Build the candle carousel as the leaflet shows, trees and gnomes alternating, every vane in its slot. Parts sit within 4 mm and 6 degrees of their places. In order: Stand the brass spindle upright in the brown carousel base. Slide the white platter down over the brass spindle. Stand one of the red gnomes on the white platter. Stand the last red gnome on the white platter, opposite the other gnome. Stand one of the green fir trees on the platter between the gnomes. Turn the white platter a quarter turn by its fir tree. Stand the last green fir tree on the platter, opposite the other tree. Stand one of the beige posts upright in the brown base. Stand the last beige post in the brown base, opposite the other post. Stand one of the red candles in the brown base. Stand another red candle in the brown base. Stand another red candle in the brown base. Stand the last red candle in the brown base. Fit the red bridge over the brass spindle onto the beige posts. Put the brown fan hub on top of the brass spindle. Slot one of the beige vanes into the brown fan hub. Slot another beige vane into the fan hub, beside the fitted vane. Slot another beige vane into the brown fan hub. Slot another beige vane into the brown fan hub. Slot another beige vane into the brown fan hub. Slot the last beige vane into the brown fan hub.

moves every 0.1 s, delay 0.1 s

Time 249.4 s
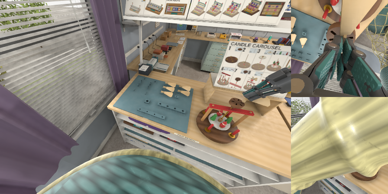C546 R627587337454588514473501404004e666511212

R500506501
R499505500
R499505499
R500505499501500500500
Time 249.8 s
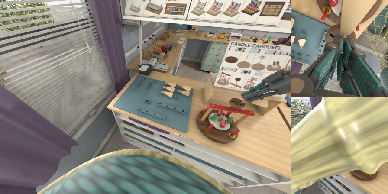C546 R627590337454588513473500404004e666511213

R500505500501500501500
R500505500
R500504500500499501500
R500502500
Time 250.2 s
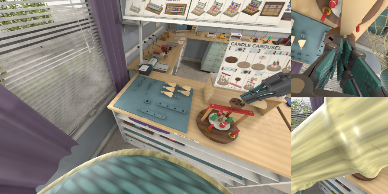C546 R627592337453587514473501404004e667513213

hold
hold
R499500499500500500510
hold
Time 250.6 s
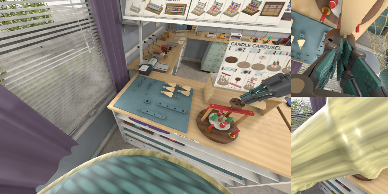C546 R628593337453587513474501403004e667513213

R499499500
hold
R499497501
R499488501e499499497
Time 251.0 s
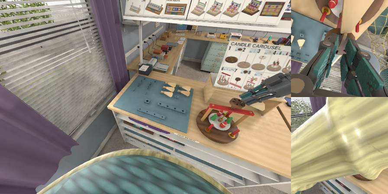C546 R627593336452587513474501403016e667513213

R497477503e497495498
R491476512500500498500e492485510
R484483523499501496500e486476525
R477497534497501492500e478469542
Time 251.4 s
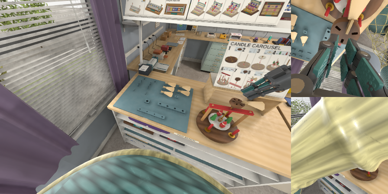C546 R625584340454588514474501403016e665510215

R473508540497502488500e471466554
R473517541497502487500
R474523540497502486524
R475527538496502486500e459475563
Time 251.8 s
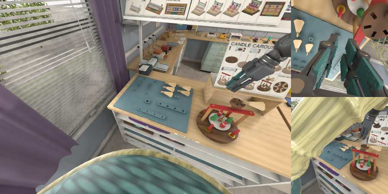C546 R615589357470595509472500404016e654496236

R475529538496503486500e457481563
R476530538497503486500e453486563
R476530537497502486500e450491562
R476530536496502486500e447496562
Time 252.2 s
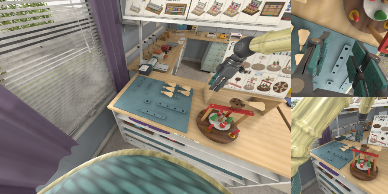C546 R604601373490599503469500405040e635488264

R476531536496502486500e445501561
R476532537496502486500e443507559
R476531537496502486500e442514557
R477530537496502486500e442520554
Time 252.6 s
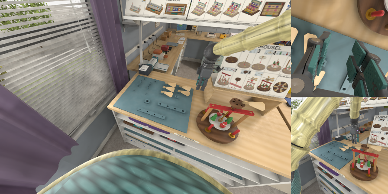C546 R594615389510599496466500406040e612489291

R477530536496502486500e443525551
R476530537496502486500e443531549
R476529537496502486500e444537546
R478526535496502487500e449540540
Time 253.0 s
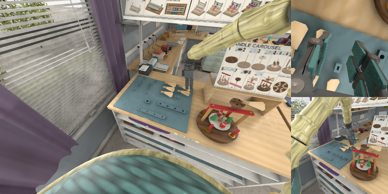C546 R584627405529595488463500407040e588500314

R480522531496502489500e457540533
R485516524498501493500
R490511516
R496505508
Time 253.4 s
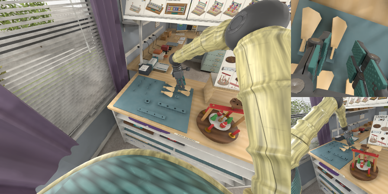C546 R576636417540590482460500408040e570517328

hold
R500499501
hold
R501501500500500499476
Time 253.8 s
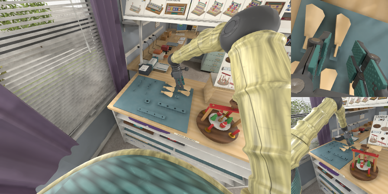C546 R575637419541590483461500408040e569519330

R504510498
R506519497500500500500
R506522497
R505520498e506511504
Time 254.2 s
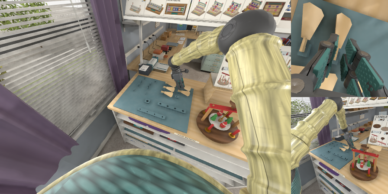C546 R577643418541589483461500408016e569521330

R503514499
R501509499
hold
hold
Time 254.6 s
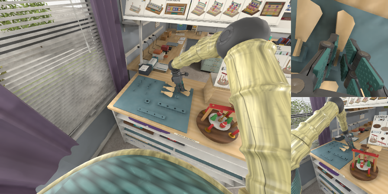C546 R578648417541589483461500408016e570525332

R500499500500500500484
hold
hold
R500500500
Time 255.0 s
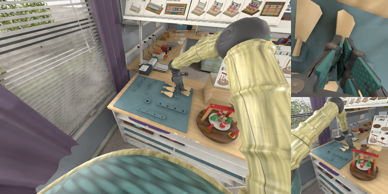C546 R578648417541589483461500408004e570525332

hold
hold
R500490500
R499479499
R497470493500501500500
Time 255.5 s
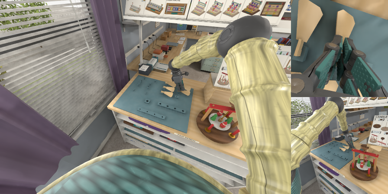C546 R578645417541589483461500408004e570524331

R496465485500503500500e501471486
R494460479500507500500e502467483
R493456475499510500500e500465480
R492453473499511499500e498464479
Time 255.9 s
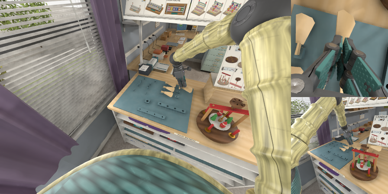C546 R576630411540590481455501411004e570512325

R492453472498512499500e498465477
R495454471498512500500e499466476
R498455470498511500500e501467474
R502457469499511499500e504468473
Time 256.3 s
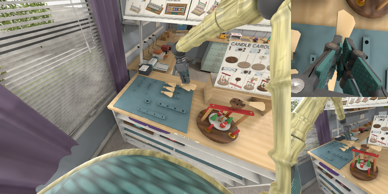C546 R573610398537589474441501420004e569496315

R505461467499511499500
R510465466498511500500
R516468464498511500500
R522472464499511500500e515477470
